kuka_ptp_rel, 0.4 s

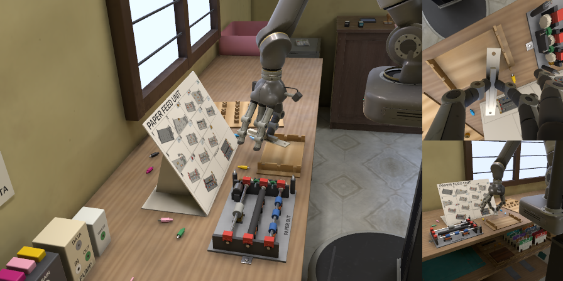R joints 11 25 36 132 -37 31 -30, 435 157 108, 4 5 -100, 36 93 6, 6, tips 0 -16 175, 30 95 177, 0 14 177, -30 95 176. Torso joints 782. Base. Camera 146 1275 686, 35 -81 -46, -93 -37 -6

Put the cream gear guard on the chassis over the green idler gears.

PTP_REL {A1 -13.05, A2 3.48, A3 3.76, A4 -5.09, A5 -4.79, A6 5.18, A7 -2.04}
GRIP(0.0)
